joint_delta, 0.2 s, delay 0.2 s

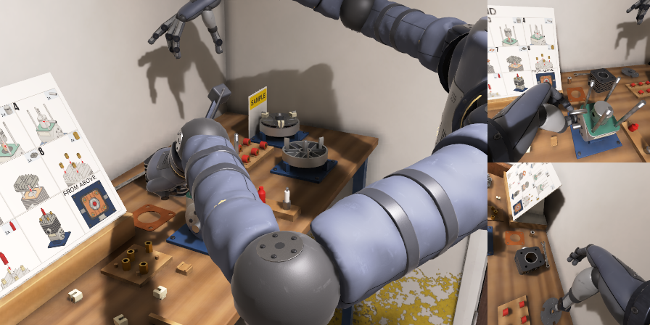R joints 98 50 -74 69 94 -76 -12, 653 -325 1093, 0 0 -100, 85 52 0, 84, tips 11 -8 123, 21 90 125, 3 90 125, -18 145 97, -39 123 85. L joints 76 50 -80 113 66 -44 73, 540 58 950, -9 -61 -79, -99 15 0, 0, tips 16 -36 124, 17 -57 125, 6 -45 63, -10 -43 55, -22 -42 50. Torso joints 629. Base. Camera 225 841 1380, 24 -88 -42, -97 -26 -1

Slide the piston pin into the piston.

R500500500500500500500501t500500500i500501500m500500500r500500500l500502497 L489493497501475501515500t505472488i504527486m500500500r500501501l501500500
